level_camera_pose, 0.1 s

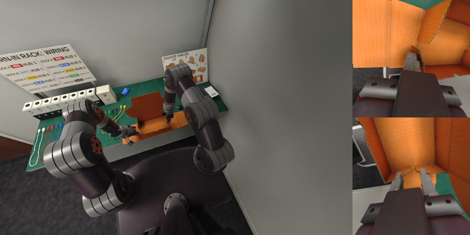R -67 781 447, -12 99 -2, -33 -2 94, 42. L -294 820 337, 26 93 28, 89 -34 29, 0. Base. Camera 1659, 0 86 50, 100 0 0
R483695362488599498467498594042 L427705334526593528589466529000 B500500500

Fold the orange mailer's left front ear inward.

R482697362488599499468497595042 L432705339526594523590467530000 B500500501
